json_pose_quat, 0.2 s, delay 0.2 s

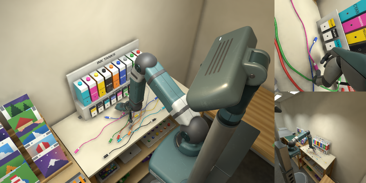R 563 -74 17, 12 -35 -93, 95 32 0, 14, tips 17 26 106, 17 67 108, 6 43 74. Base. Camera -111 531 1197, 46 -50 -74, -73 -68 1
{"arm": {"position": [0.563, -0.074, 0.017], "rotation": [0.154, 0.571, 0.798, -0.112], "gripper": 0.014, "thumb": [0.017, 0.026, 0.106], "index": [0.017, 0.067, 0.108], "middle": [0.006, 0.043, 0.074]}, "base": [0.000, 0.000, 0.000]}

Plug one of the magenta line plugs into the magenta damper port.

{"arm": {"position": [0.563, -0.073, -0.004], "rotation": [0.156, 0.572, 0.798, -0.110], "index": [0.018, 0.067, 0.107]}}
